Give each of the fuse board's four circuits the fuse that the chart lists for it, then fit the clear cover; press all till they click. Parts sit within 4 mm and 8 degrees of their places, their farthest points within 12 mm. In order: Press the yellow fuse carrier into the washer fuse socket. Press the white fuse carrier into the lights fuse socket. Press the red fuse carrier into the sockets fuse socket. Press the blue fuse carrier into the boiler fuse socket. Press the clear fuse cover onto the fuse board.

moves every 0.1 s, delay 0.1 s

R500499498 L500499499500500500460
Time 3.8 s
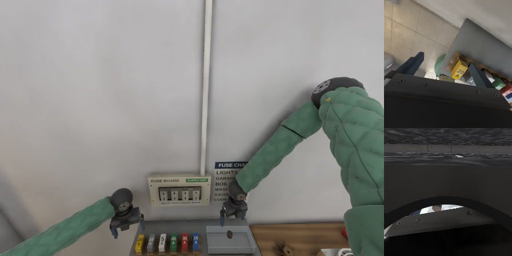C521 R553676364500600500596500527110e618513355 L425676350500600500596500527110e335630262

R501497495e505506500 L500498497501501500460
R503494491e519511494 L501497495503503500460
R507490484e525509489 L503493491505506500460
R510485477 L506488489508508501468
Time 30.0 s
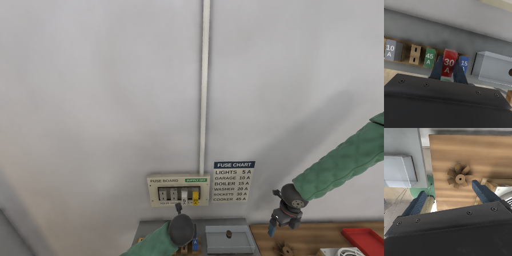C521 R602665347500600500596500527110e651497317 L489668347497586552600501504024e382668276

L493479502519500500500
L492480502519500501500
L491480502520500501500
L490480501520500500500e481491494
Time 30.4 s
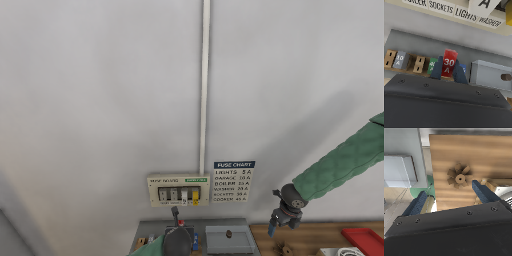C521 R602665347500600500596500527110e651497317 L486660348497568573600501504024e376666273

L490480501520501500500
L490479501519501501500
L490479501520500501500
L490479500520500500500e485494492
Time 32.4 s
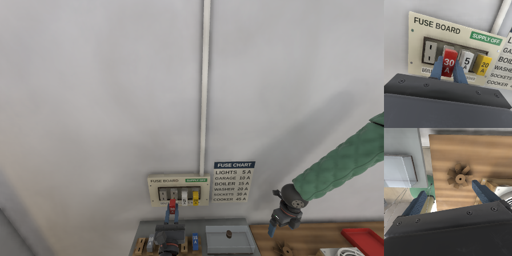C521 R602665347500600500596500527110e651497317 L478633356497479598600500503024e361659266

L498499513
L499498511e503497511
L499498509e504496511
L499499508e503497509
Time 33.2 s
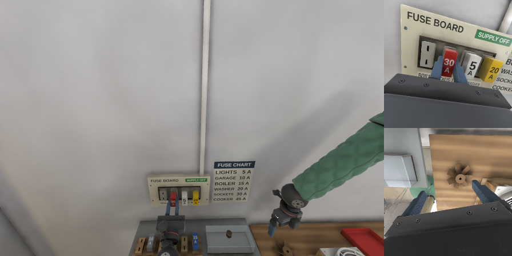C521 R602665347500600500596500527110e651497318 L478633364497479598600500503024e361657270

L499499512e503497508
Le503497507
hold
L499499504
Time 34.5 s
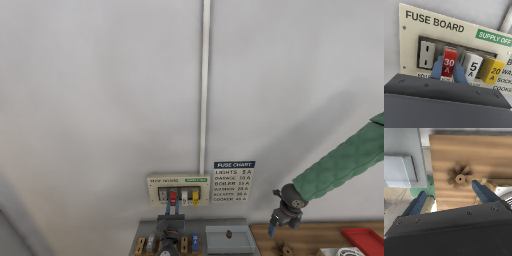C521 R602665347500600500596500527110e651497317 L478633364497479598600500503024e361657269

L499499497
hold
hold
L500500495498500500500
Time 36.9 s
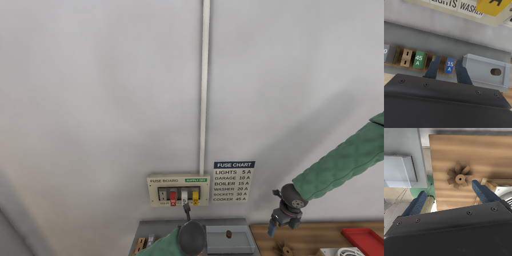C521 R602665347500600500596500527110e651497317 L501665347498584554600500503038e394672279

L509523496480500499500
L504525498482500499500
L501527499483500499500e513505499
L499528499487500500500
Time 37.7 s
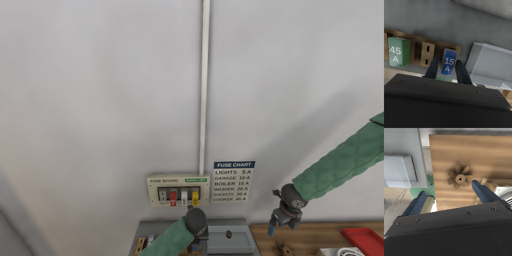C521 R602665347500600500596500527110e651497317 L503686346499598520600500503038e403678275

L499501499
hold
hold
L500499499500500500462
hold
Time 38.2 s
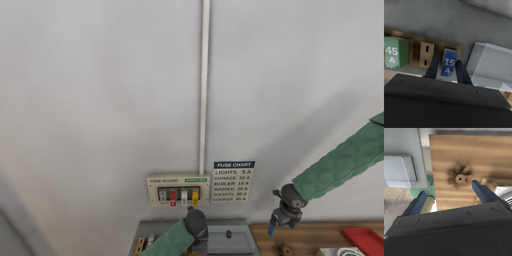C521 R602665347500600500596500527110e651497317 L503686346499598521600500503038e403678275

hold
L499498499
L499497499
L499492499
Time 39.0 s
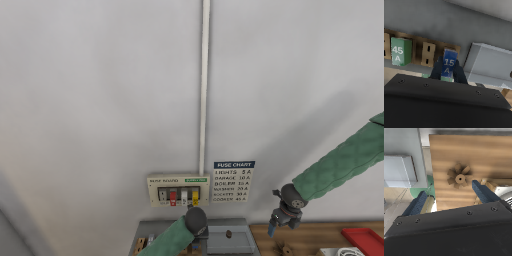C521 R602665347500600500596500527110e651497317 L503680347499597523600500503024e403676277

L499476500516500500500
L495477500519500500500e484491506
L492478501520500501500e480490504
L486478501520500501500e476490501
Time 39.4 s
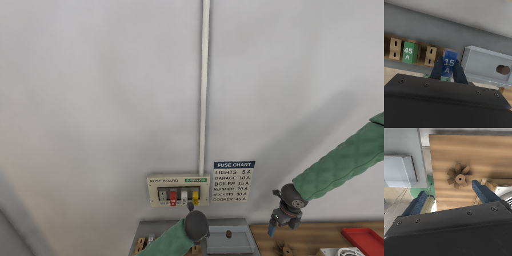C521 R602665347500600500596500527110e650497317 L502670347499589546600500503024e396673278

L481479501519500500500e473490496
L476479501519500500500e467489493
L473479502519500500500
L470480501520500501500
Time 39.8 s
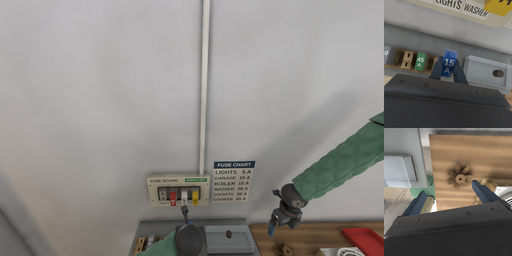C521 R602665347500600500596500527110e651497317 L494662348498573568600500503024e383669275

L469480501520500501500
L469480500520500501500e462486482
L469479500520500500500e462484481
L470479500520500500500e465485480
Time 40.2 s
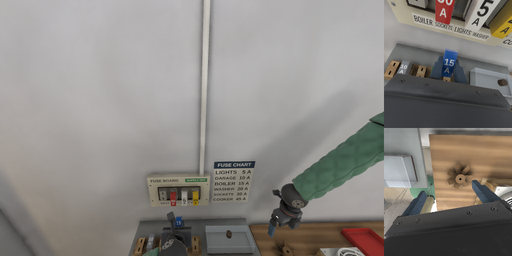C521 R602665347500600500596500527110e651497317 L482653349497551586600500503024e367663266

L471479500520500501500e468486478
L474480501519500501500e472487479
L477480501519500500500e476489481
L482480502520500500500e482492484
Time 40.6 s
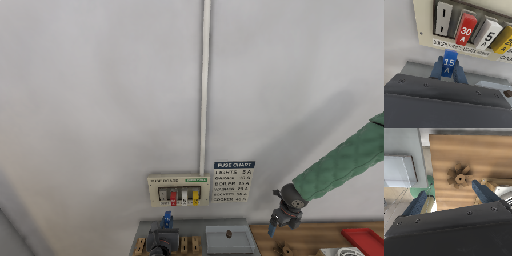C521 R602665347500600500596500527110e651497317 L470645350497525597600500503024e355658257

L487480503520500501500e488495489
L492481505519500501500e494497494
L495483505518500500500e498499497
L498485504516500500500
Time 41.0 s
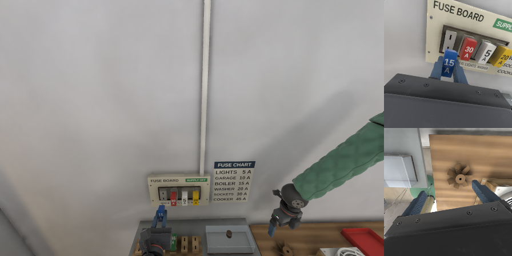C521 R603665347500600500596500527110e651497317 L466637352497498600600500503024e351657253

L499488503513500500500
L500490502509500500500
L499493500506500500500
L499496499
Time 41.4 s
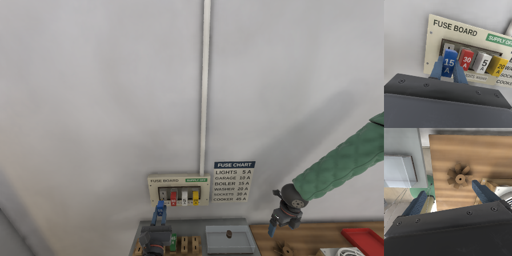C521 R603665347500600500596500527110e651497317 L466633354497481598600500503024e352657252

hold
hold
L499499505502500500500
L499499511503500500500
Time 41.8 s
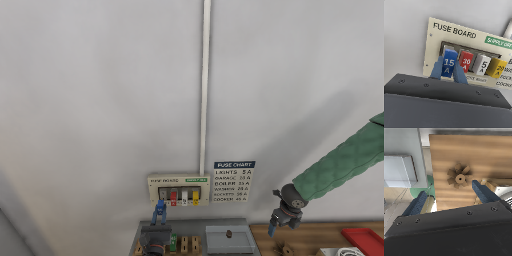C521 R603665347500600500596500527110e651497317 L466633354497480598600500503024e352657253

L499499514e503497512
L499499513e502496512
L498499511e502497510
L498499509e502499508
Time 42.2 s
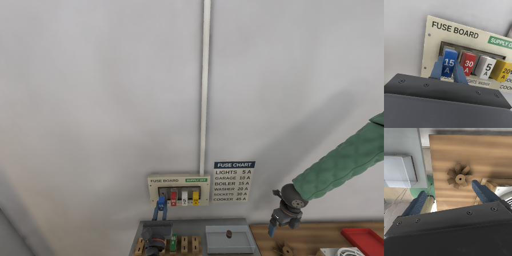C521 R603665347500600500596500527110e651497317 L465633360497477597600500503024e352657256

L499498507e503499508
L499498508e503499508
L499499510e503498509
L499499511
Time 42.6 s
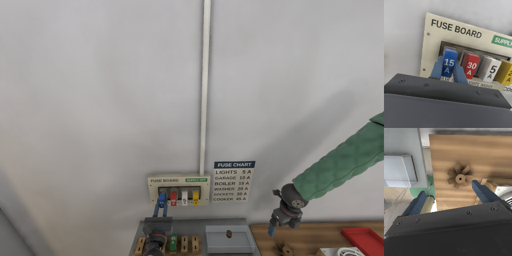C521 R603665347500600500596500527110e651497318 L465633363497477597600500503024e353656258

L499499512
L499499514
hold
hold
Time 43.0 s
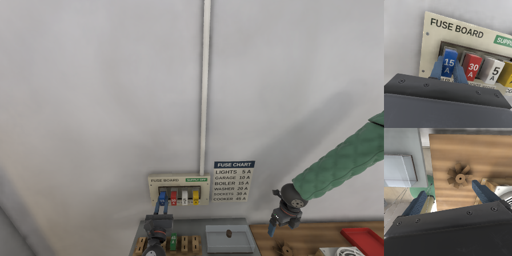C521 R603665348500600500596500527110e651498319 L465633366497477597600500503024e354656260

L499499505
L499499501
L499499498
L499499497
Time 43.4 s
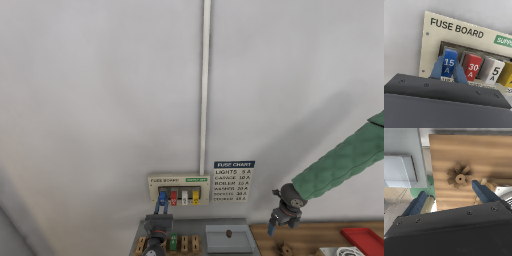C521 R603665348500600500596500527110e651498319 L465633365497477597600500503024e353657259

L500499497
hold
hold
hold
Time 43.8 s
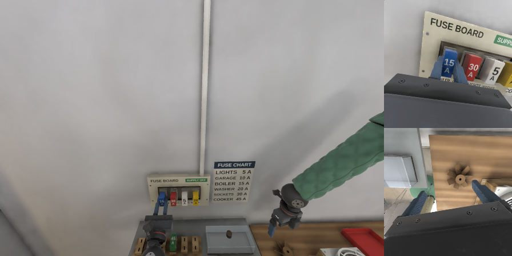C521 R603665347500600500596500527110e651497317 L465633364497477597600500503024e353657257

hold
L500499498500500500514
hold
hold
hold
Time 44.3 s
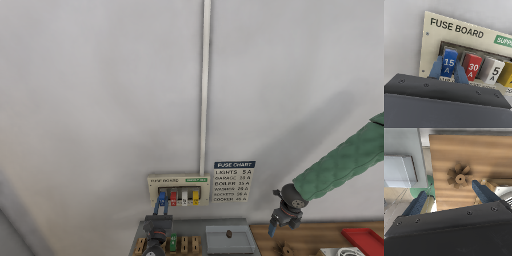C521 R603665347500600500596500527110e651497317 L465633364497477597600500504038e353657258

L499500496498500500500
L499501491495500500500e498497501
L499502484491500500500e496497499
L501503480488500500500e497498498
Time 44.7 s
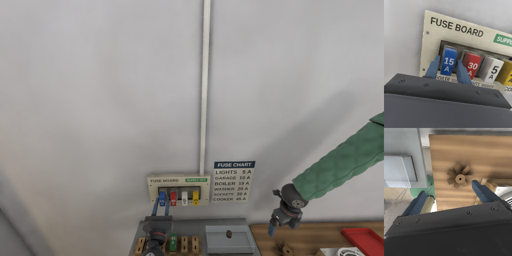C521 R603665347500600500596500527110e651497317 L465634362497482598600500504038e352656257

L506506478485500499500e503502501
L514508477482500499500e511507508
L527511482480500499500e526515519
L539512489480500500500e541520529
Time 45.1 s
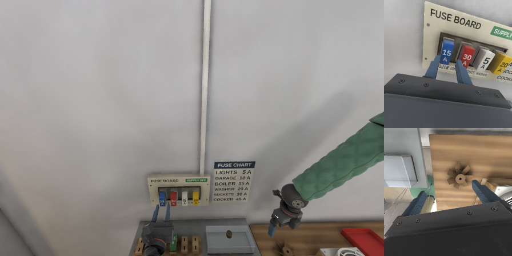C521 R603665347500600500596500527110e651497317 L470637353497505600600500503038e357659260

L548514494480500500500e553522535
L554515495479500499500e561523537
L555515495479500499500e566522534
L554514495479500499500e568519530
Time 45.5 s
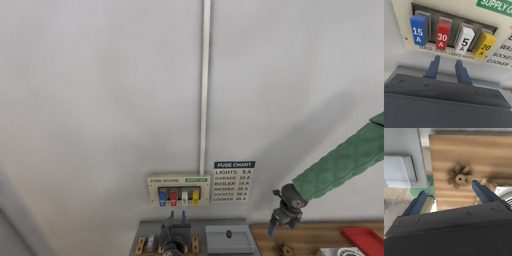C521 R602665347500600500596500527110e651497317 L490643351497534594600500503038e380669273

L554514494480500499500e570517527
L554514494480500499500e571515523
L554514494480500500500e571512518
L554514494480500500500e571509514
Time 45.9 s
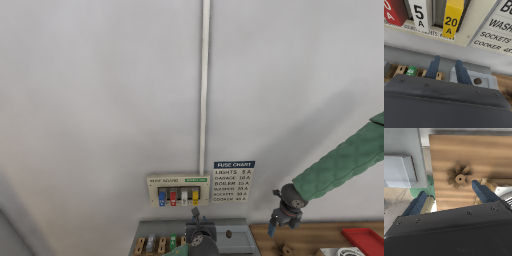C521 R602665347500600500596500527110e650497317 L513650350497560580600500504038e409675282

L554514494479500499500e571507510
L552513494479500499500e568506506
L545513496479500499500e563503503
L535512498481500499500e548498505
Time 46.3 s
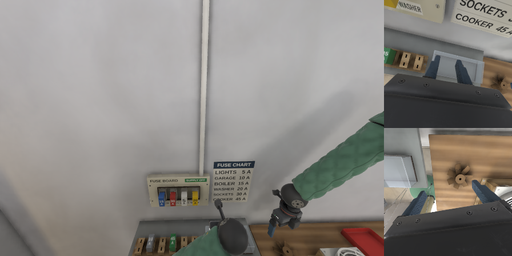C521 R602665347500600500596500527110e650497317 L535656348498581559600500503038e436678285

L524510500484501499500e515481529
L511507502488500499500e488464549
L502506504489500499500e485469540
L501506503489500499500e497482522
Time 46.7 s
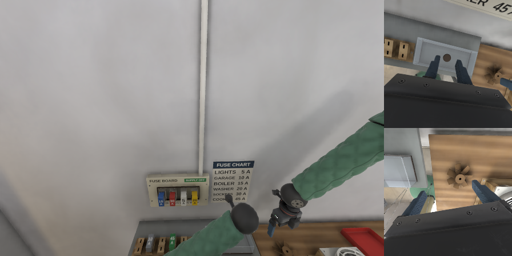C521 R601665347500600500596500527110e649497317 L543661349498592540600501504038e436668298

L503507503489500499500e502487516
L504506503489500500500e502486516
L502504502491500500500e501487514
L501502501494500499500e500491510
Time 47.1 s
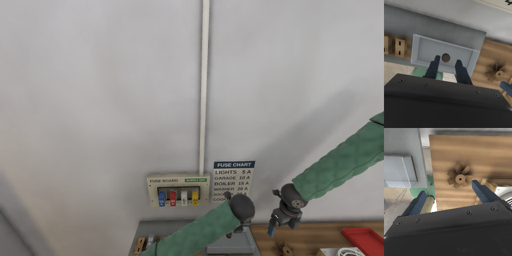C521 R602665347500600500596500527110e650497316 L545664350499597524600501503038e437663303

hold
hold
hold
hold
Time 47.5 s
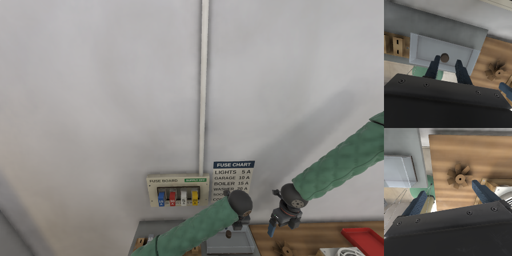C521 R601665346500600500596500527110e650497316 L545665351500598521600500503038e436662304

L498505498500501500540e495492507
L497512497500501501540e486487512
L495520496500501500540e481485513
L495525496500501500540e481488511
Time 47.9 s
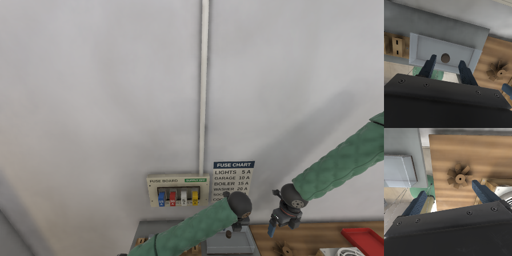C521 R601665347500600500596500527110e650497317 L545669350499598521600501502076e430659308

L496522497500501500531e488494505
L498515497e496499501
L500507497
hold
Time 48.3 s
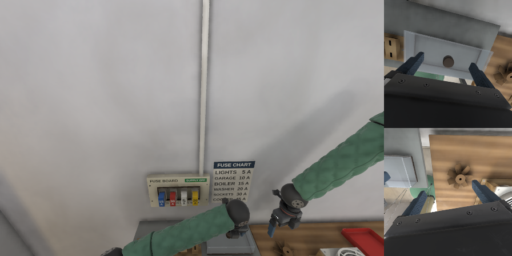C521 R602665346500600500596500527110e650497316 L544677349499598521600501501110e427658308

hold
hold
L499498499500500500460
L499498499500500500460
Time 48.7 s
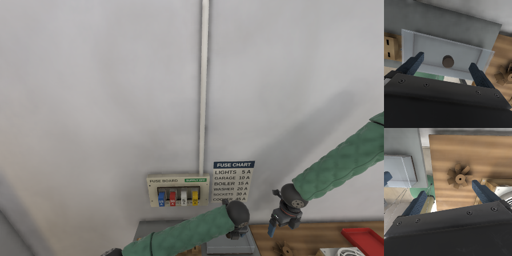C521 R601665347500600500596500527110e650497316 L544677349499598521600501501110e426658308

L499498499500500500460
L499499499500500500460
L499499499501500500460
L499499498501500500460
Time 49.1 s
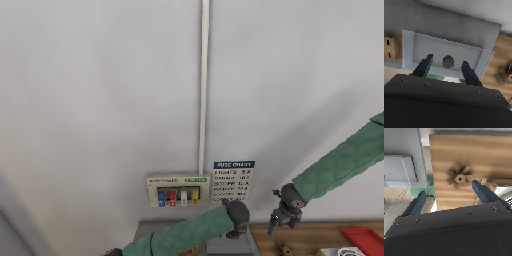C521 R602665346500600500596500527110e650497316 L544677350499598521600501501049e426658308

L499498498500500499460
L500498499500500499470
L500498499500500500500
hold
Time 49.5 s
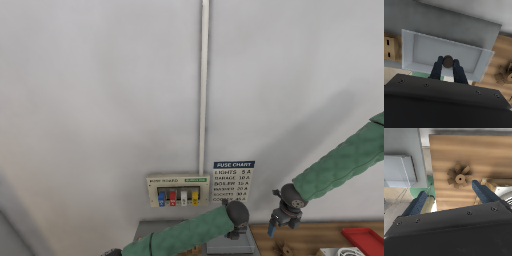C521 R601665347500600500596500527110e650497316 L544677349499598521600500501025e426658308

L499497499
L499491498e499488511
L499484497501500500500e495476521
L498475496504500500500e491464530
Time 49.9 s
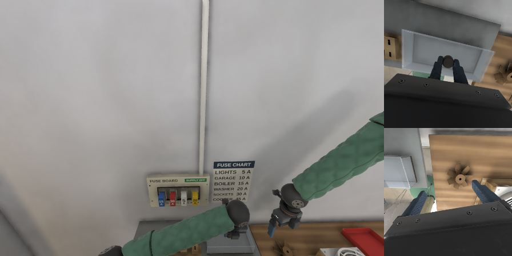C521 R601665346500600500596500527110e650497316 L544675349499598522600501501025e425653312

L497470494508500500500e488455534
L494470493513500500500e487454532
L491473492517499500500e489466521
L486477492519499500500
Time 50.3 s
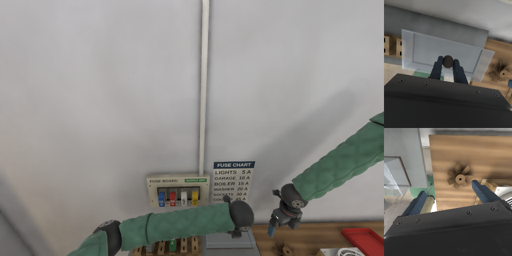C521 R602665346500600500596500527110e650497316 L542664347499592538600500502025e419637323

L480479492520500501500
L473483492520500501500
L467485492520499501500e473485503
L461489492521499501500e467483502
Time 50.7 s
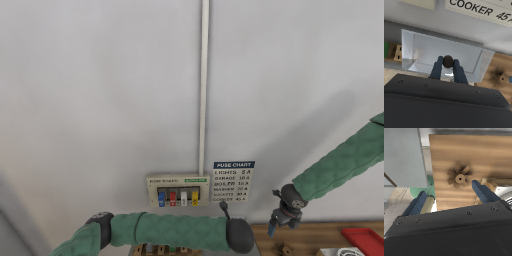C521 R601665346500600500596500527110e650497316 L531657344498577563600501503025e409631325

L458491492520499501500e465483499
L455492491520499501500e462487494
L456491491520500501500e462494489
L456492491521500501500e462493489
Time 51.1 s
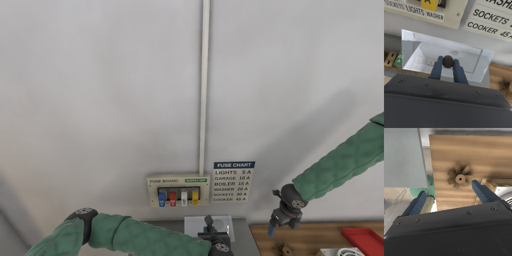C521 R602665346500600500596500527110e651497316 L514653341496556583600501504025e394625323

L456491491521499501500e464486492
L458489491520499501500e467482493
L461487492520499500500e467492486
L466483494521499500500e467507477
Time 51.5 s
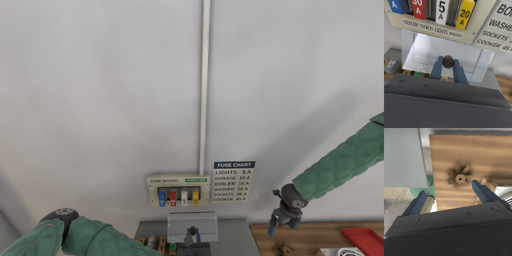C521 R602665347500600500596500527110e651497316 L497649338495529596600501505025e379621318

L472479496520499501500e470516472
L479474498520499501500e475514476
L485471500520499501500e482510482
L491472502517500500500e488509485
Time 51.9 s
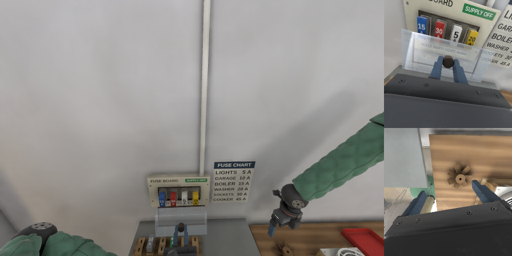C521 R602665347500600500596500527110e651497317 L488640337494502600600501506025e370626309

L495475503514500500500e490510486
L497480502511500500500e493510488
L498487500508500501500e496508491
L498493499
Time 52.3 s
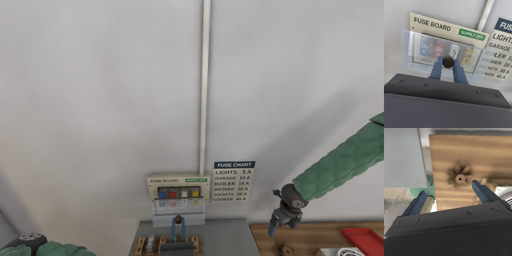C521 R602665347500600500596500527110e651497317 L486632339494486599600500506025e366630303

L499496498
hold
hold
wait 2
L499500507501499499500e498508492
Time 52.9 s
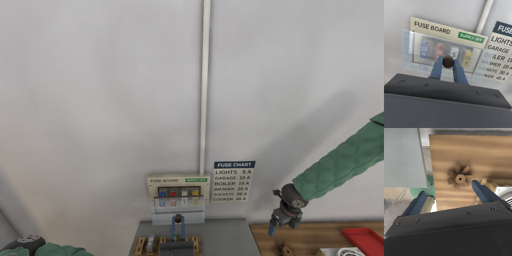C521 R602665347500600500596500527110e651497317 L486631339494485599600500506025e366630303

L499500516e496515485
L498500522e495518482
L498499522e495514485
L498498520e497507492
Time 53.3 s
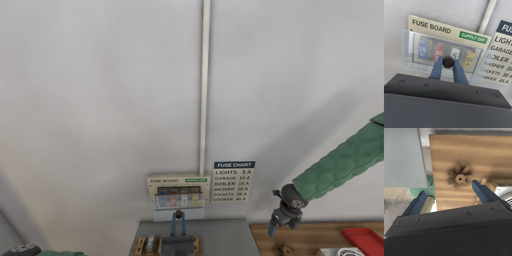C521 R602665347500600500596500527110e651497317 L486632346493484599600500507025e364637297

L499498515e499499500
L499498511e500496503
L499499507e500496503
L498500502
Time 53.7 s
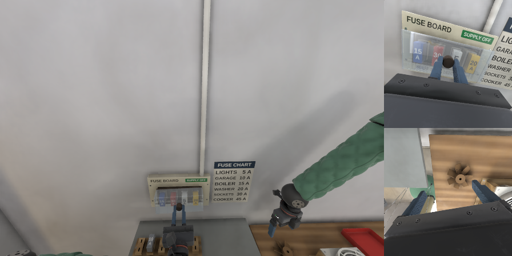C521 R602665347500600500596500527110e651497317 L486632353493484599600500507025e364637296

L496502500501500500500
L496502500503501500500
L497502502504502500500
L498501504504501500500
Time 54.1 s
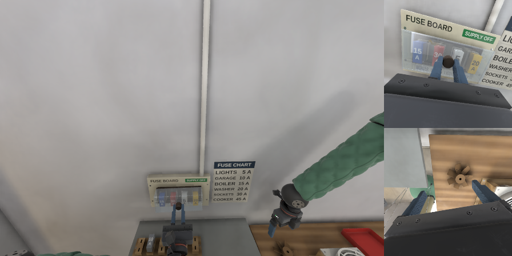C521 R602665347500600500596500527110e651497317 L485633354495482598600500506025e362636295

L498500505503501499500
L499499507
L499498510
L499498512e503495507
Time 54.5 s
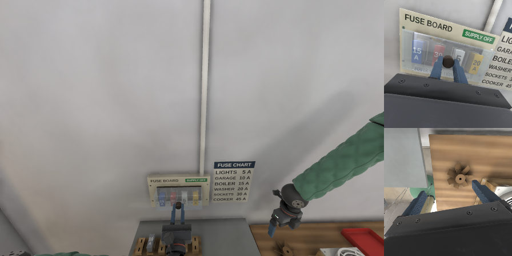C521 R602665347500600500596500527110e651497318 L485633356496478598600499504025e362636296

L499498514
hold
hold
L499498508
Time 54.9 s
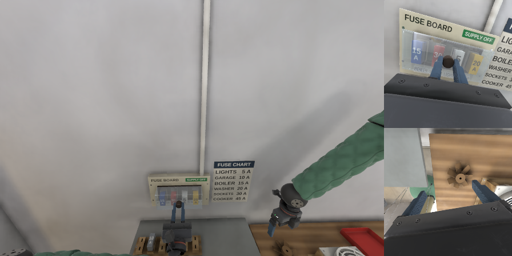C521 R602665349500600500596500527110e651498320 L485633357496478597600499504025e362635298

L499498502
L499498499
L499498497
hold
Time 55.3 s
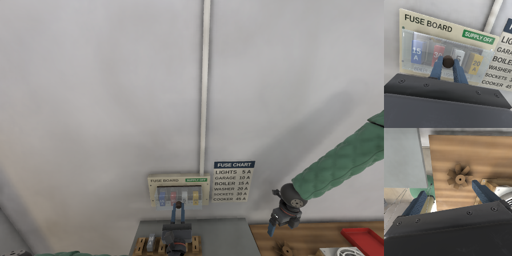C521 R602666348500600500596500527110e651497317 L485633355496478597600499504025e362636295

hold
hold
hold
hold
